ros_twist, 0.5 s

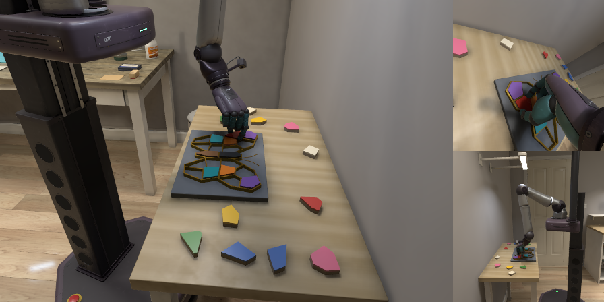R 368 179 38, 0 0 -100, 86 -51 0, 17, tips 15 25 125, 15 68 125, 7 45 62, -11 43 56, -22 42 51. Base. Camera 614 -515 444, -31 78 -54, 93 38 2

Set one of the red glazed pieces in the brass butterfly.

twist: {linear: {x: -0.001, y: 0.000, z: 0.005}, angular: {x: 0.00, y: 0.00, z: 0.00}}
gripper: {position: 0.021}
thumb: {thumb_x: 0.000, thumb_y: -0.023, thumb_z: 0.002}
index: {index_x: -0.002, index_y: 0.021, index_z: 0.003}
middle: {middle_x: 0.000, middle_y: 0.000, middle_z: 0.000}
ring: {ring_x: 0.000, ring_y: 0.000, ring_z: 0.000}
little: {little_x: 0.000, little_y: 0.000, little_z: 0.000}
cmd_vel: {linear: {x: 0.000, y: 0.000}, angular: {z: 0.000}}
